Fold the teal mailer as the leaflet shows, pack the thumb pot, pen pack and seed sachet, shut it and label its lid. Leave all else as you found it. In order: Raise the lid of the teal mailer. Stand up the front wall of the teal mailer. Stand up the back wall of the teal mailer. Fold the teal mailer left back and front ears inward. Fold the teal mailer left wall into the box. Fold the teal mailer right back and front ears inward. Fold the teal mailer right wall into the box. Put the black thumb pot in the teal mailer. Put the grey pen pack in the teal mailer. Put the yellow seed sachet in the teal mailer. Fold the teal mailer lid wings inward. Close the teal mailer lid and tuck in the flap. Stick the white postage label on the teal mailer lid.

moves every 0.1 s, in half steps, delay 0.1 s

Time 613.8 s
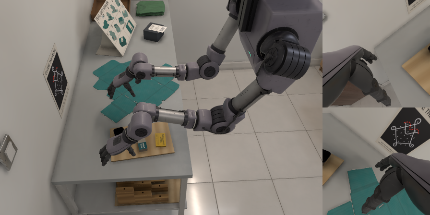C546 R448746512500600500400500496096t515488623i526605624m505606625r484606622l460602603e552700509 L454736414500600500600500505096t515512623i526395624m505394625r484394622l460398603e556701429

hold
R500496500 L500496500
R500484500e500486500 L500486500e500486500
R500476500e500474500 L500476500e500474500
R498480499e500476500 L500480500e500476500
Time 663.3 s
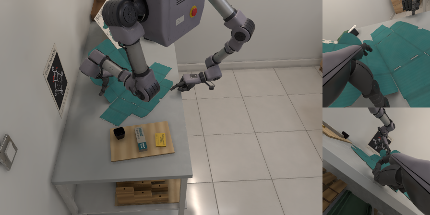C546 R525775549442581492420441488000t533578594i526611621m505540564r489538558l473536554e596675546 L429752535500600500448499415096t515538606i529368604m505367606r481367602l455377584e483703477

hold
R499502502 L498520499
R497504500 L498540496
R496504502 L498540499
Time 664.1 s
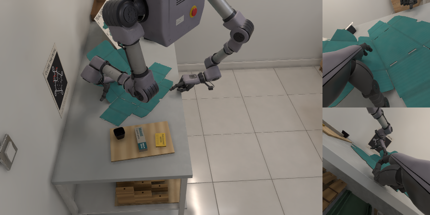C546 R524776549442581492420441488000t533578594i526611621m505540564r489538558l473536554e595676546 L429762535500600499448499415096t515538606i529368604m505367606r481367602l455377584e481703476

R497504503 L500530500
R496504502 L500530500
R493506502 L500526500
R480506512 L500516500
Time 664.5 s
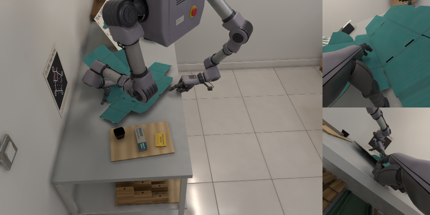C546 R523777549442581492420441488000t533578594i526611621m505540564r489538558l473536554e594677546 L429769535500600499448499415096t515538606i529368604m505367606r481367602l455377584e480703476

R465508523
R453506531
R449504533
R466502521
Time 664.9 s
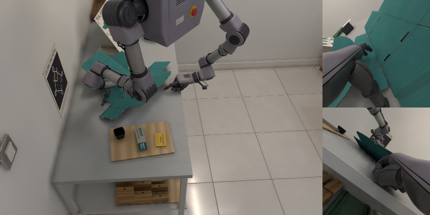C546 R515779554442581491420441488000t533578594i526611621m505540564r489538558l473536554e591681547 L429770535500600499448499415096t515538606i529368604m505367606r481367602l455377584e480703476

hold
hold
L500500500
hold
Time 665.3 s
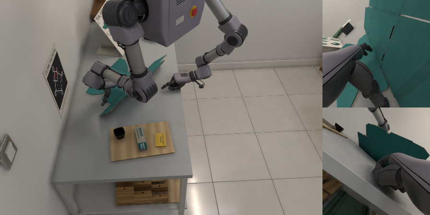C546 R512779556442581491420441488000t533578594i526611621m505540564r489538558l473536554e589682548 L429770535500600499448499415096t515538606i529368604m505367606r481367602l455377584e480703476

R500500500 L500480500
L500450500
L516450490
L539474475500496500500
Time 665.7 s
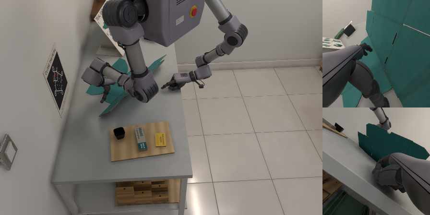C546 R512779556442581492420441488000t533578594i526611621m505540564r489538558l473536554e589682548 L429763535499600500448499415096t515538606i529368604m505367606r481367602l455377584e481703476

L557492464497494500500
L559496461496492502500
L542506475
L519522490
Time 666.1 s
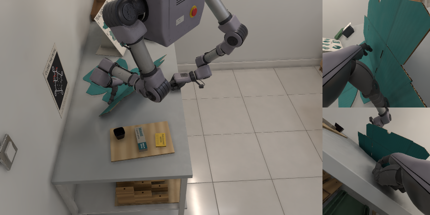C546 R512779556442581492420441488000t533578594i526611621m505540564r489538558l473536554e589682548 L441761527499600498452498412096t515538606i529368604m505367606r481367602l455377584e494699471

L503530497
L498534499
L500534500
L500530500
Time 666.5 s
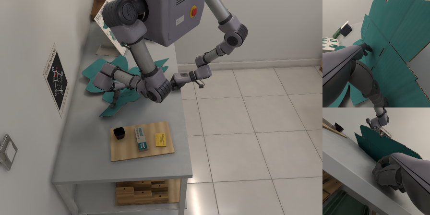C546 R512779556442581492420441488000t533578594i526611621m505540564r489538558l473536554e589682548 L442768526499600498452497412096t515538606i529368604m505367606r481367602l455377584e495698470

L499528502
L500528500
L500528500
L501526498
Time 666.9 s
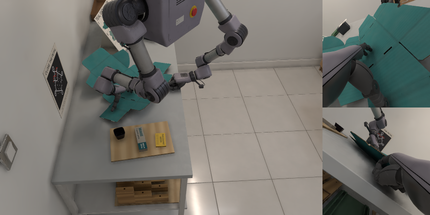C546 R512779556442581492420441488000t533578594i526610622m505540564r489538558l473536554e589682548 L442774527499600498452498412096t515538606i529367603m505367605r481367602l455377584e493699470

L501526498i500501502
L501530498i500502503
L501528498
Lm500503503
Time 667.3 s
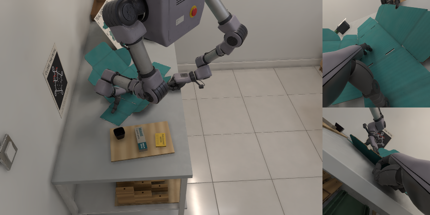C546 R512779556442581492420441488000t533578594i526608622m505540564r489538558l473536554e589682548 L441777527499600499452499412096t516538606i529367603m505364602r481367602l455377584e492699470

Ri500503498 L503520497497500500500i500503503m500504505
Lm500505505
Ri500504498 Lm500505506
R493484512500492500500 Lm500506506
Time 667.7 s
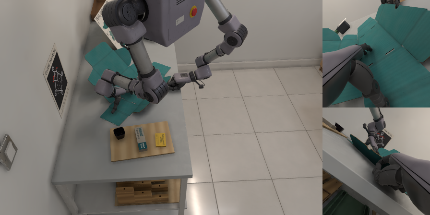C546 R512779556442581492420441488000t533578594i526608622m505540564r489538558l473536554e589682548 L441777527499600499452499412096t516538606i529366604m505364602r481367602l455377584e492699470

R482464527500482497500 Lt498499501
R472452536500476494500i500504498 Li500504503m500507507
R465450539502476491500i501505498 Lm500507507
R462454533505474488500i501505498 Lm500508507
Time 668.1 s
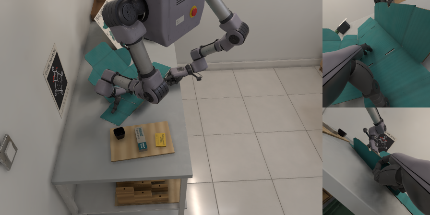C546 R507772561446583484421444476000t533578594i526608622m505540564r489538558l473536554e591681550 L441776527499600500453499412096t516538606i529367604m505364603r481367602l455376584e492699470

R466460529504472485500i501506498 Lm500508507
R464466524506472484500 Lm500509507
R466474519509472484500 Li500504502
R459484518510474482500i500504498 L503522497
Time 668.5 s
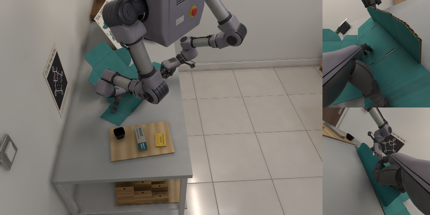C546 R501764566459589478422453457000t533578594i527611621m505540564r489538558l473536554e589683551 L441776527499600500453499412096t516538606i529367605m505364604r481367602l455376584e492699470

R446494527512476479500i500502499 Lt497499501m500510508
R437504531516478477500i500500501r500500501
R443512528518482476500i500501500 Lm500510508
R458512519514488480500i500498501 Li500502501m500511508
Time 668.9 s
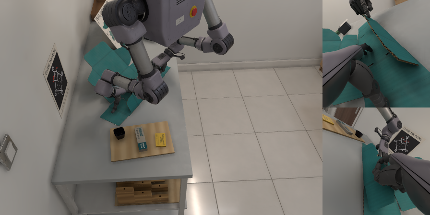C546 R490763571476595481427469439000t533578594i527616619m505540564r489537558l473536554e574693547 L441776527499600501453501412096t516538606i529369605m505365604r481367602l455376584e492699469

R478508510i500498501
Ri500497501
Ri500496502 Lt497498501m500511507
Ri499494502 Li500500501
R493500505505500494500
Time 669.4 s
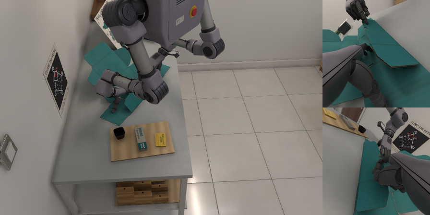C546 R486765573482597485427477435000t533578594i527614620m505540564r489537559l473536554e563697544 L441776527499600500453500412096t515538606i529369605m505366604r481367602l455376583e492699469

R484500510509498489500 Li500500501m500511508
R481502510510498488500i500495502 Li500499500
R484508510508500491500 Lm500512508
R485514511508504494500 Li500500499
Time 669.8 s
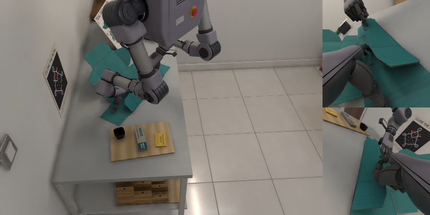C546 R485765574488599488428483433000t533578594i527611621m505540564r489537559l473536554e557698542 L441776527499600500453500412096t515538606i529369605m505365604r481367602l455376583e492699469

R485520511508504494500
R485518508508504494500 Li500500499m500512508
R488514505i499494502 Lt498498502
hold
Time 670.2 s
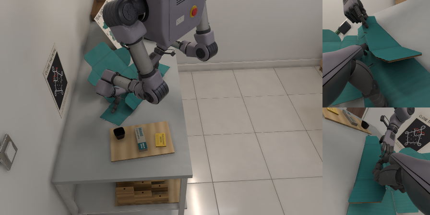C546 R483766575490599490429486431000t533578594i527612621m505540564r489537559l473536554e554699542 L441776527499600501453500412096t515538606i529368604m505366604r481367602l455376583e492699469

Ri499493502
Lm500513509
hold
Ri499493503
hold
Ri499492503
R491516505
R491520505i499492503
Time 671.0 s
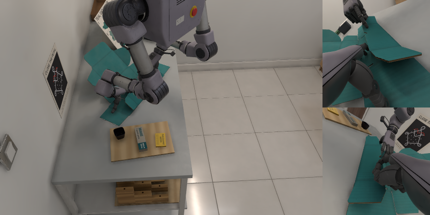C546 R483766575490599489429485431000t533578594i527611621m505540564r489537559l473536554e554699542 L441776527499600501453500412096t515538606i529368604m505366605r481367602l455376583e492699469

R491522505 Lt499497502m500514509
R491524505i499491504
hold
R490522502i499489504
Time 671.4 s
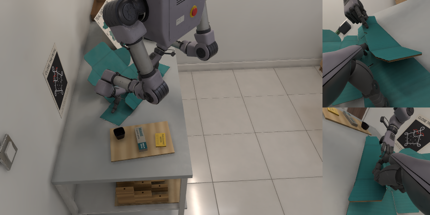C546 R483766575489599488429484431000t533578594i527613620m505540564r489537559l473536554e554699544 L441776527499600501453500412096t515538606i529368604m505366605r481367602l455376583e492699469

Ri499490503
hold
Ri499489504
Ri499488504
Ri499487504
Lt498497503m500514510
Ri499487504
Ri499486504
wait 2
Ri499486505
Lt498496503m500515509
Ri499485505
hold
Lm500515508
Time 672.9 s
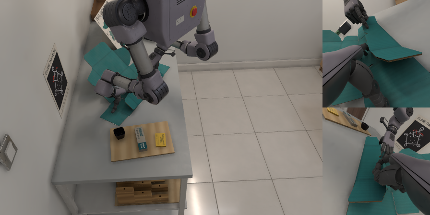C546 R483766575488599487429483431000t533578594i527611621m505540564r489537559l473536554e555699544 L441776527499600501453500412096t515538606i529368604m505366605r481367602l455376583e492699469

hold
hold
Ri498484504
hold
hold
Ri498484505
hold
Ri498483505 Lt498496504
hold
hold
Lm500515509
Lt498495504
hold
Ri498482504
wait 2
R503510503505512497500
R520490501496516507500i498482505
R545478493490520515500i498483504 Lm500516509
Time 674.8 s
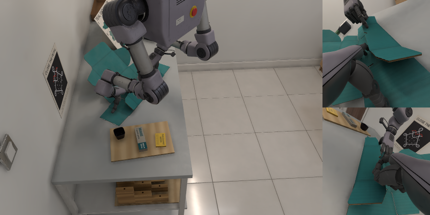C546 R483766574487598486429481433000t533578594i526609621m505540564r489537559l473536554e556699544 L441776527499600501453500412096t515538606i529368604m505366605r481367602l455376583e492699469

R568476479486522520500i499487502
R582488467486524520500i500499501 Lm500516509
R589500465489524517500i501507499
R570506473494520510500i502516497
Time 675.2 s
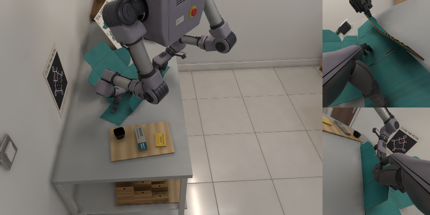C546 R495761570471594480424465446000t533578594i525591626m505540564r489537559l473536554e580689549 L441776527499600501453500412096t516538606i529368604m505366605r481367602l455376583e492699469

R534506487i502515496
R507502498 Lm500516509
Ri501505498
Lm500517509
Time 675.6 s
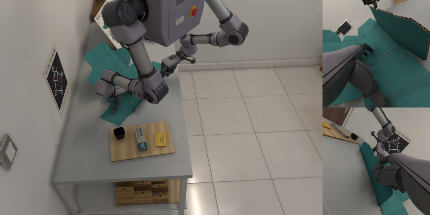C546 R504762567465591480421459454000t533578594i526608622m505540564r489537559l473536554e591681551 L441776527499600501453500412096t516538606i529368604m505366605r481367602l455376582e492699470

hold
R500494506500498500500 L504520495t498497503i500502503m500510507r500502502l501503503
R500464531503490497500 L504506495t499495503i499505505m500508507r501506505l501505507
R497442560502484494500 L504492495t499492506i499508508m500510509r501509508l502508509
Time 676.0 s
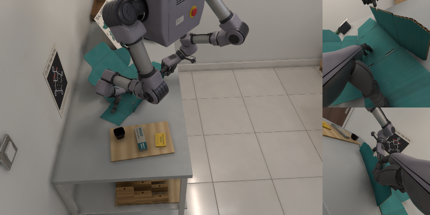C546 R504760568465592479422460453000t533578594i526610621m505540564r489537559l473536554e591681551 L441776527499600500453500412096t515538606i529369605m505366605r481368603l456378585e492699470

R483460585501484496500 L503480497t500491508i499511509m500513510r501511509l502508508
R467488598501484498500 L499472489t500489509i499511509m500514510r501511509l502509508
R461500606500486500500 L494472466497502500500t500489507i499511508m500512508r501511508l502509508
R462502601500488500500 L493478440t500489505i499511507m500511507r501511507l502510508
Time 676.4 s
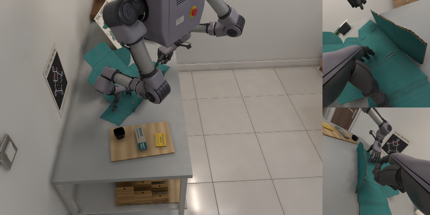C546 R499753587471593477427463443000t533578594i526610621m505540564r489537559l473536554e592683572 L442771525499600498452498412096t515526616i527381616m505380617r483381614l458388596e494699469

R456508596500488500500 L492480425500502500500i499512507m500511507r501511507l502510507
R447512594499488502500 L492478423i499511506m500511505r501511504l502509506
R437516591497490503500 L491478424501502498500t500498501i499511504m500512503r501511502l502508505
R434520585499494502500 L493482434t500497502i499511502m500512501r501511501l502508504
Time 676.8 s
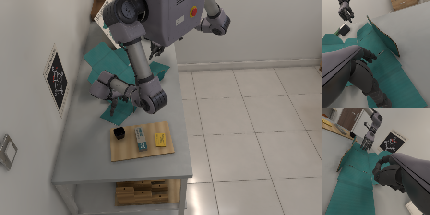C546 R489755608472592473433461437000t533578594i526610621m505540564r489537559l473536554e577691589 L440766509498600498451498413096t515517620i526394624m505394625r484395621l461400604e490694451

R430522583500494503500 L495494459t500494503i499509500m500511500r501511500l501506503
R425520580500492503500 L499506486t500491503i499509500m500510500r501505500l501504502
R413516563499486502500 L500512503t500489502i500504500m500505500r500505500l501504502
R403512538499482502500 L500512503t500489501i500504500m500503500r500504500
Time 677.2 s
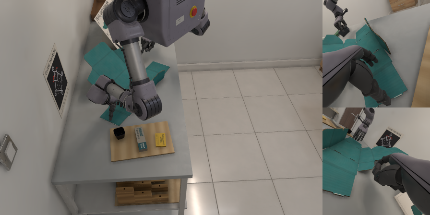C546 R472759625471591470438459434000t533578594i526610621m505540564r489537559l473536554e552698600 L440765502499600498451498413087t515510624i525407625m505408625r485406622l462408608e485689437

R397510520497480503500 L498512499
R404508503496482502500 L500512500t500494500i500502500m500501500
R422504463495488503500 L500512500t500498500
R447500427492496506500 L500512500t500483501i499509501m500505500
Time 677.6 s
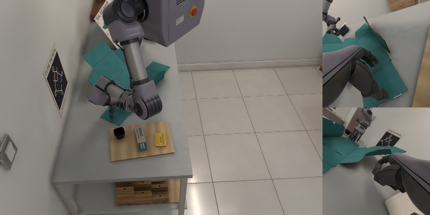C546 R451760627474589463449454427000t533578594i526610621m505540564r489537559l473536554e520695608 L439767503499600499451498413075t515500624i524410625m505409625r485410622l463412609e485690439

R469502422491500505500 L504516495t500498500i500501500m500501500
R478498445492500506500 L503518500t500492500i500503500m500502500
R488496474 L499518504t500506499i500495499m500498500
L499520502
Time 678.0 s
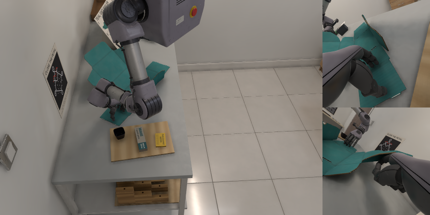C546 R444760612470585457452448430000t533578594i526610621m505540564r489537559l473536554e516697599 L440771502499600499451498413064t515492625i524414626m505412625r485410622l463412609e485691440

R501502498497502500500 L500524497
L501528498t500502500i500495500m500497501
R502500504500500500500 L501530498m500497501
Li501494501m500496502
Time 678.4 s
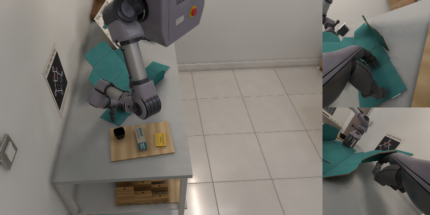C546 R444760612470585456451447431000t533578594i526610621m505540564r489537559l473536554e516698599 L440771503500600500450500413067t516495624i524414625m505413624r485410622l463412609e484691440

Li501493501m500495502
Lt499502501
R503498503 Li501492500
L503530500t499504501i501492500m500495502
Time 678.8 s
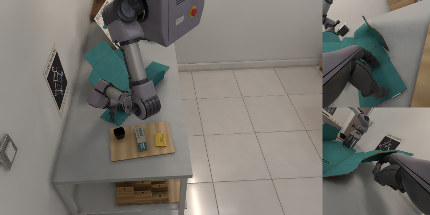C546 R444760612470585456452447430000t533578594i526610621m505540564r489537559l473536554e516698599 L439771502501600500450500413067t516494625i524413626m505412625r485410622l463412609e484691440

R512482495 Lt498504500i501491500m500494502
R528456482499500502500 L503530500497500503500t498505499
R546446473 Li501490499
R557446470501500498500 Lt498506499i501489499m500493501
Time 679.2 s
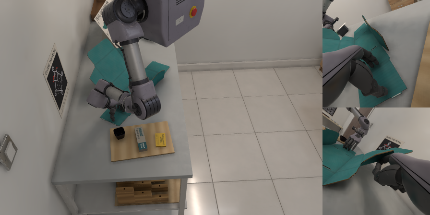C546 R447754609469584456452446431000t533578594i526610621m505540564r489537559l473536554e522700596 L439771502500600500450500414067t516494625i524413626m505412625r485410622l463412609e484691440

R562454466503498497500
R566464464503498497500 Lt497507499i501488498m500492501
R563478459508500494500
R557496448515500489500 Li501488498
